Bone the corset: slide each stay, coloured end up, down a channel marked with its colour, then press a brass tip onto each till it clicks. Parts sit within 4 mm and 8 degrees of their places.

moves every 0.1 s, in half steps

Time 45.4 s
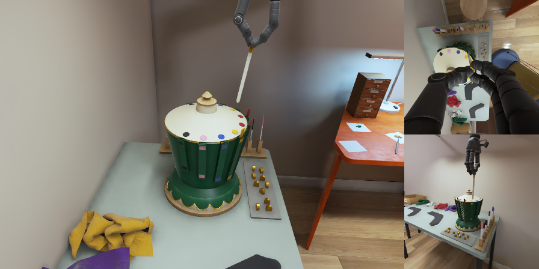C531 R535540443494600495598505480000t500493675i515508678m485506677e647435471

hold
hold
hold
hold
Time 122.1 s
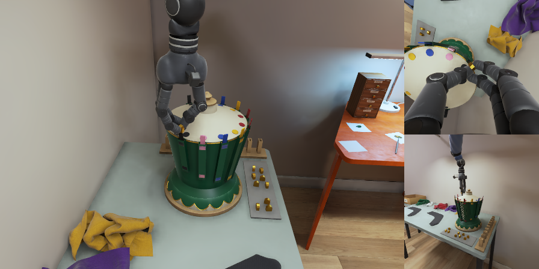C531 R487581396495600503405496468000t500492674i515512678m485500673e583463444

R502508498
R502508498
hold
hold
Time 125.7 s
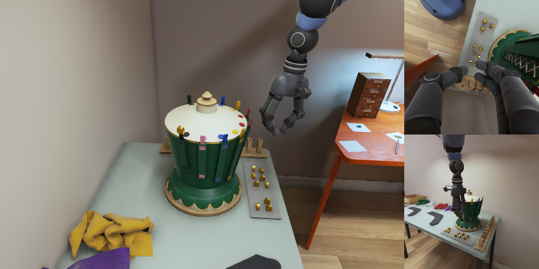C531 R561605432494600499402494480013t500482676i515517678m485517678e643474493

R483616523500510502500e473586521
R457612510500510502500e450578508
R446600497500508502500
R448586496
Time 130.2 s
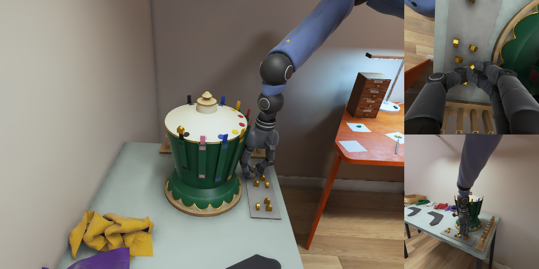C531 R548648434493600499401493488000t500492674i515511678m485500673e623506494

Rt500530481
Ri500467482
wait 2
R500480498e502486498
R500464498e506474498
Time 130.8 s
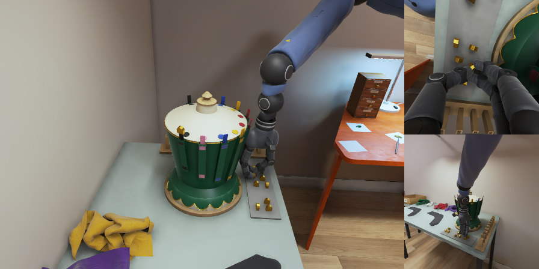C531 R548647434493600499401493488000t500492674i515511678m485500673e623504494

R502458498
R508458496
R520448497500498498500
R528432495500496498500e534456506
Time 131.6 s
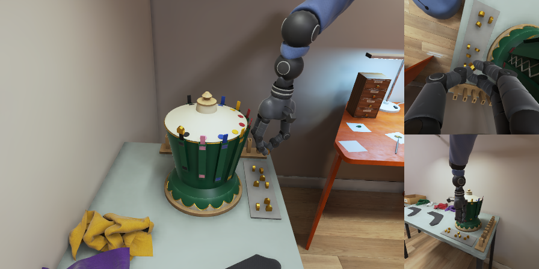C531 R555620430493600498402493480000t500492674i515511678m485500673e633483493

R499376438502476496500
R493378436500474498500e496422464
R477382433500474498500e486422457
R459390434500476498500e470430451
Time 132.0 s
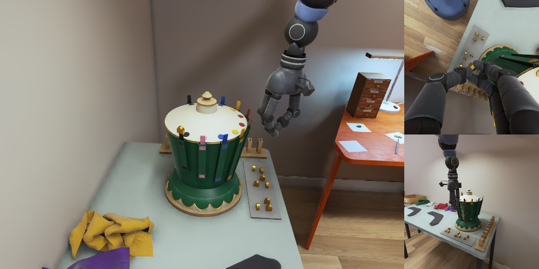C531 R553593417494600498408494462000t500492674i515511678m485500673e632466485

R433402433500476498500e451440444
R413414438500474498500e441450439
R397432445500474498500t500529483i500466480e429464435
R386444450500476498500e423474432
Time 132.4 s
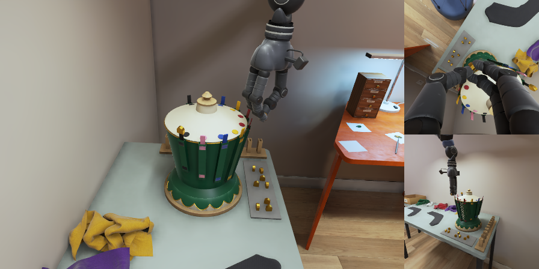C531 R539576406496600498415495448000t500492674i515511678m485500673e620454472

R380458454500476500500e419484430
R380468458500478500500e419490428
R386480464500482502500e421500430
R393492469500486502500e427508436
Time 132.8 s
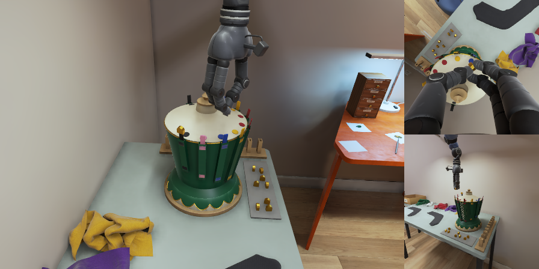C531 R511568396498600497426496433000t500492674i515511678m485500673e602451456

R417514478500490502500
R442530489
R470532497
R490526502
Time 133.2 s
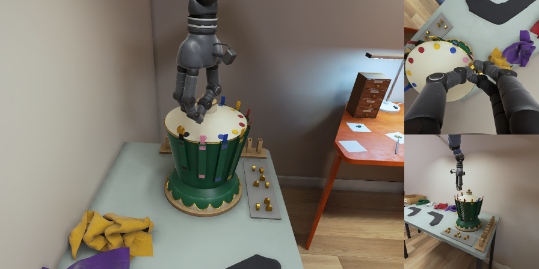C531 R498572393498600496429496430000t500492674i515511678m485500673e592455448

R500514500
hold
hold
hold
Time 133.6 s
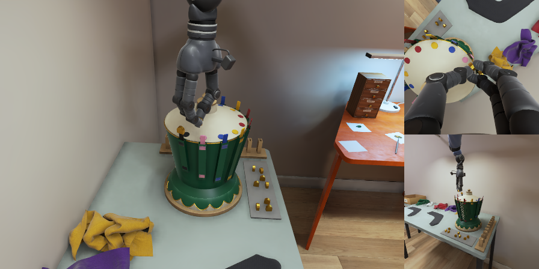C531 R498575394497600496429495430000t500492674i515511678m485500673e592457449

Rt500528483i500465479
hold
hold
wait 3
R507504488500498500500
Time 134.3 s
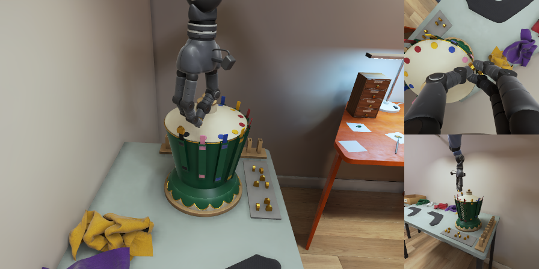C531 R498575394497600496429495430000t500492674i515511678m485500673e592457449

R513512481
R515518479502498500500
R511518483500498500500
R507516488500498500500
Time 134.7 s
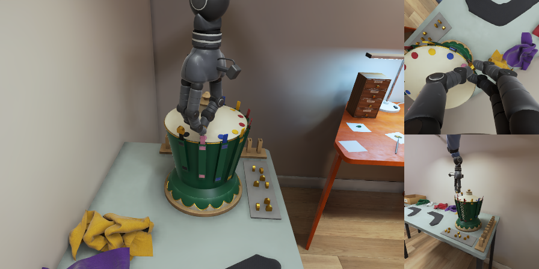C531 R500579390497600496430495429000t500492674i515511678m485500673e591458450

R502514498
R500510500e496506502
R500510500e496504500
R502508498
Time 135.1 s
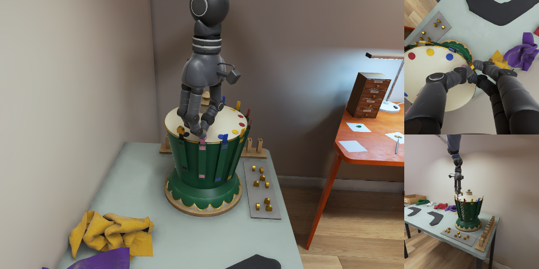C531 R500581391497600497430495429000t500492674i515511678m485500673e590459450

R502508498t500528484i500464478
R500508498
hold
hold
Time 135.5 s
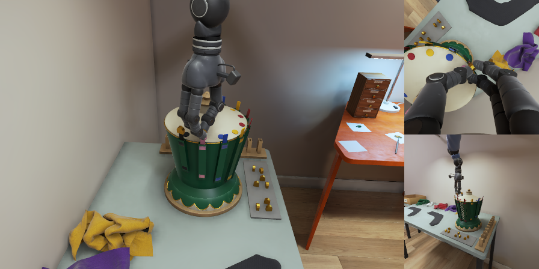C531 R500581391497600496430495429000t500492674i515511678m485500673e590459450

hold
R500510498502500498500
R500514500504500498500
R500518500
R502518500
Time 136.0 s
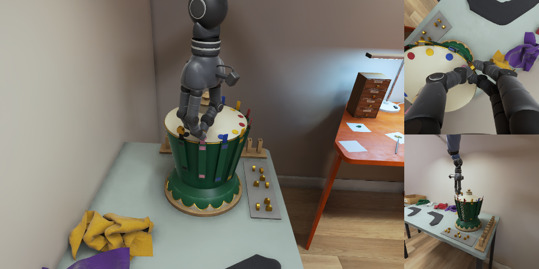C531 R500582391498600497430497429000t500492674i515511678m485500673e589459449

R502518500t500532479i500470484
hold
hold
Rt500530481i500468484
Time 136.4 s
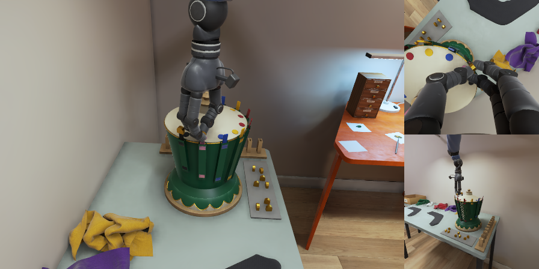C531 R500583391498600498430497429000t500493673i515512678m485500673e589460449

R500508498502498500500t500523487i500475489m500486493
R500504496504484498500t500508496i500491497m500495498
R498500494504472496500t500499500i500501500m500501500
R498498494504474496500t500498500i500502500m500502500
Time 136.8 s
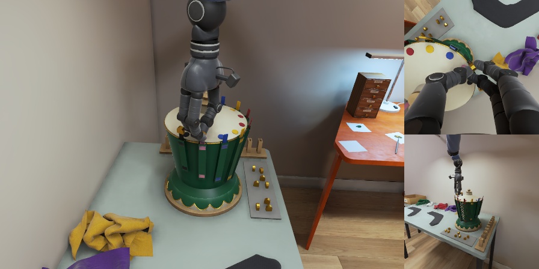C531 R500583391499600499438498422000t500491674i515513678m485501674e588459447

R500494494502484496500t500498500i500503500m500503500
R502478492t500498500i500503500m500504500
R502462490i500502499
R511448486e514470491
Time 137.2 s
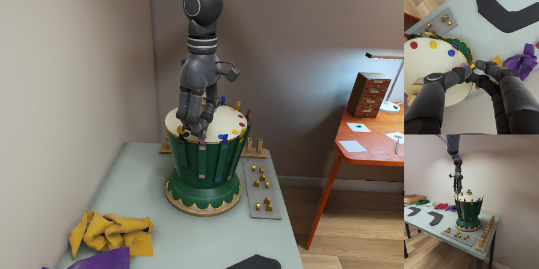C531 R500580390501600499443500418000t500489674i515516679m485504674e588456444

R525448485t500497501m500506502
R553464485502498502500t500495502m500508503
R581488486t500495502m500509503
R604512493500496504500t500496501m500507502e553496557
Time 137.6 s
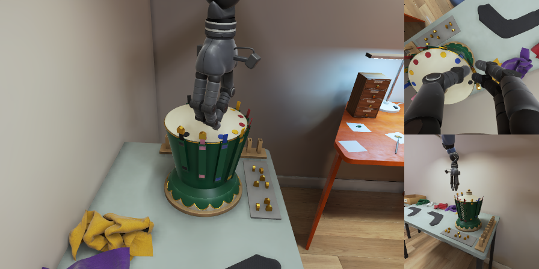C531 R510572388499600500444500417007t500485676i515517678m485512676e596450448

R616532500500496504500t500497501e557506565
R616554512500494504500m500503501e553522571
R603570525500494504500e547536572
R584584542500494504500e543548572
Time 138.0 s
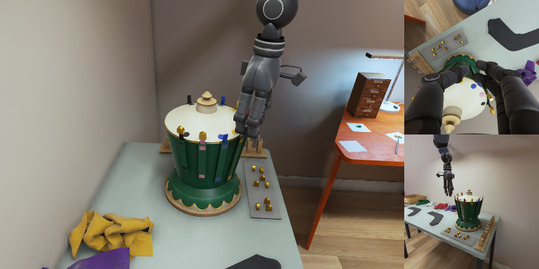C531 R533582391495600500447498415012t500482676i515517678m485516678e607453461

R570592553500496504500e541558572
R557596563500494506500e539564568
R547598568500494506500e539568568
R539600570502494506500e535576564
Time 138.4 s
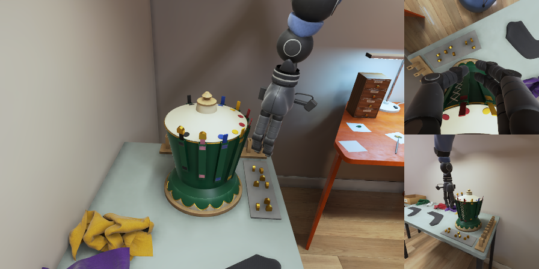C531 R545603404491600500451495413012t500482677i515517678m485517678e615465476

R533600570502494506500e535578560
R525594563502496506500e534574552
R515588555502496504500e526570543
R502578540502498504500e513562531
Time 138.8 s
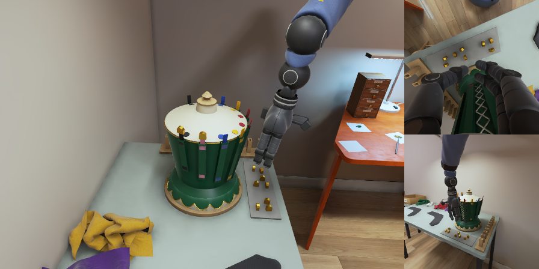C531 R550621416488599500454494411012t500482677i515517678m485517678e621480486

R489566527
R483556515502498502500
R482548509
R488536503
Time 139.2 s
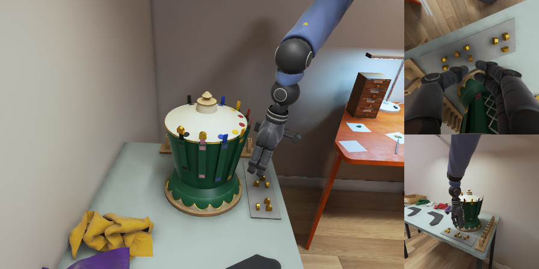C531 R548636422486599500456494411012t500482677i515517678m485517678e619490489

R496526500
R500512498
hold
hold
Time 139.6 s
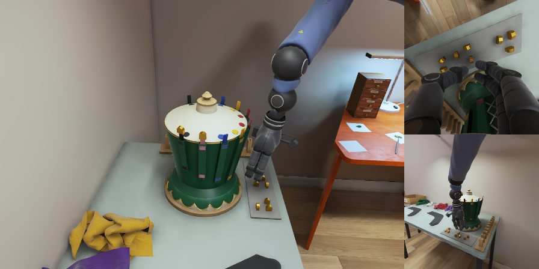C531 R547640423486599500456494411012t500482677i515517678m485517678e618493489

hold
hold
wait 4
R500510494500502500500e507528512
R500522494500504500500e509556518
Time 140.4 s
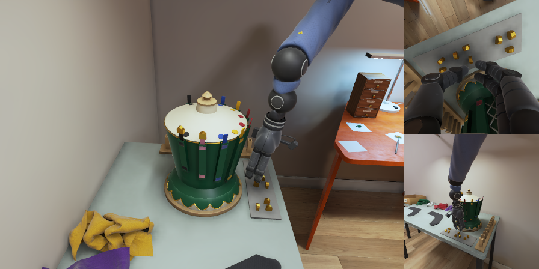C531 R547642422486599500455494411012t500482677i515517678m485517678e618495489

R502532496
R500530498
R500522498500500500500
R500512496
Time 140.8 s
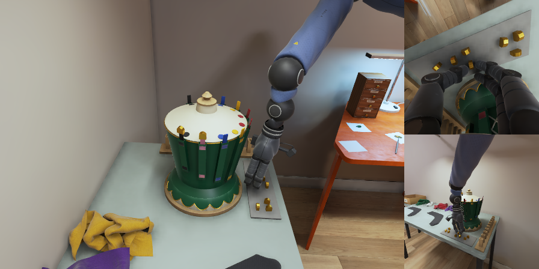C531 R547648422486599500454494411012t500482677i515517678m485517678e618503491

R500504498
R500500498
hold
Rt500504500i500497500m500497500
Rt500505500i500496500m500496500
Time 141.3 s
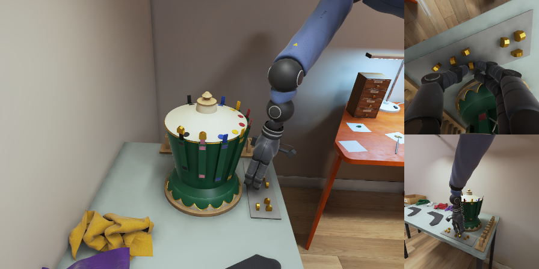C531 R547648422486599500454494411011t500483677i515517678m485516678e618504491

Rt500505500m500496500
Rt500505500i500496500m500496500
Rt500505500i500496500m500496500
Rt500501500i500501500m500496500
